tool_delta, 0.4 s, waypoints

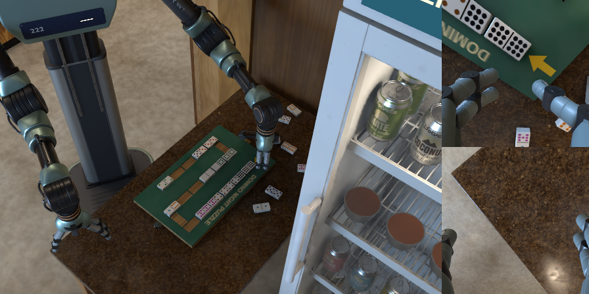R -395 1287 699, 0 100 0, 95 0 32, 126, tips 0 -75 146, 12 74 147, -12 74 147. L 135 1338 1023, 0 100 0, 13 0 99, 37, tips 0 27 145, 12 -27 146, -12 -26 147. Base. Camera 1398, 0 78 63, 100 0 0

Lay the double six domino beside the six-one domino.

R500500500i500500500m500500500 L419597504500500557499t500500500i500500500m500500500 B500500500
